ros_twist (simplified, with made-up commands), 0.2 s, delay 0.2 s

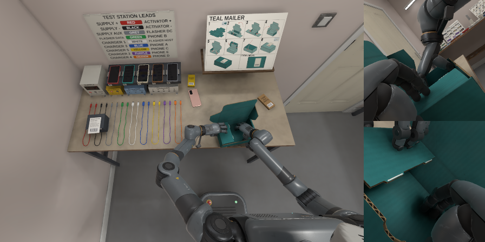R 572 -63 839, 1 0 -100, 91 42 1, 67, tips 17 5 124, 27 88 125, 6 88 124, -16 88 121. L 567 79 890, 12 -56 -82, -16 80 -57, 48, tips 16 -15 123, 26 -78 125, 6 -80 125, -15 -79 121. Base. Camera 191 300 1940, 41 2 -91, -2 -100 -3

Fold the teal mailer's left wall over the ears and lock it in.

right_twist: {linear: {x: 0.000, y: 0.000, z: 0.000}, angular: {x: 0.00, y: 0.00, z: 0.00}}
right_gripper: {position: 0.066}
right_thumb: {thumb_x: 0.000, thumb_y: 0.000, thumb_z: 0.000}
right_index: {index_x: 0.000, index_y: 0.000, index_z: 0.000}
right_middle: {middle_x: 0.000, middle_y: 0.000, middle_z: 0.000}
right_ring: {ring_x: 0.000, ring_y: 0.000, ring_z: 0.000}
left_twist: {linear: {x: 0.003, y: 0.001, z: -0.004}, angular: {x: 0.04, y: 0.01, z: 0.00}}
left_gripper: {position: 0.046}
left_thumb: {thumb_x: 0.000, thumb_y: 0.000, thumb_z: 0.000}
left_index: {index_x: 0.000, index_y: 0.000, index_z: 0.000}
left_middle: {middle_x: 0.000, middle_y: 0.001, middle_z: -0.005}
left_ring: {ring_x: 0.000, ring_y: 0.000, ring_z: 0.000}
cmd_vel: {linear: {x: 0.000, y: 0.000}, angular: {z: 0.00}}
